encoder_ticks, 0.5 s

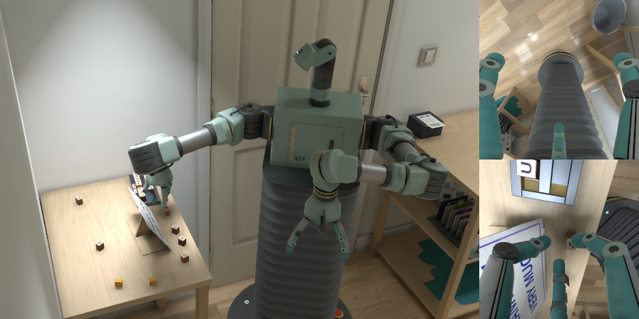R joints 90 44 122 129 91 78 -116, 37 -532 65, -1 -2 -100, -9 100 -2, 33, tips 0 -21 147, 23 13 147, -23 13 146. L joints 103 14 -81 88 -123 129 -30, 487 21 358, 0 0 -100, 50 -87 0, 142, tips 0 82 147, 71 -41 147, -71 -41 147. Torso joints 416. Base. Camera 1628 -70 1361, -82 -9 -56, -13 99 4
3071,2553,3433,3521,3083,2933,728,33,0,-21,147,23,13,147,-23,13,146,3222,2211,1131,3051,643,3513,1708,142,0,82,147,71,-41,147,-71,-41,147,416,0,0,2048

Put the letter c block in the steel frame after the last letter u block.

3126,2224,3514,3624,3181,2866,896,33,0,-21,146,22,14,147,-22,13,146,3223,2211,1132,3053,644,3514,1710,142,0,82,147,71,-41,147,-71,-41,147,416,0,0,2048
